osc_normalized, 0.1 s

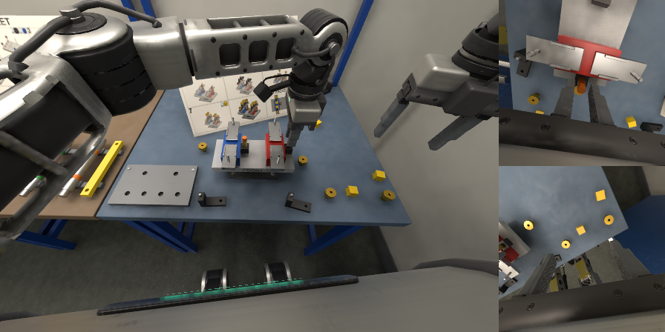R 309 -319 206, 1 0 -100, -44 -90 0, 82. L 408 -142 121, 0 1 -100, 99 -12 -1, 22. Base. Head -6 54. Camera 112 -7 427, 58 -6 -81, -10 -100 0

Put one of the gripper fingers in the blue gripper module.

[0.000, 0.000, 0.000, 0.000, 0.000, 0.000, -0.49, 0.000, 0.000, 0.026, 0.000, 0.000, 0.000, 0.61, 0.000, 0.000, 0.000, 0.000, 0.000]
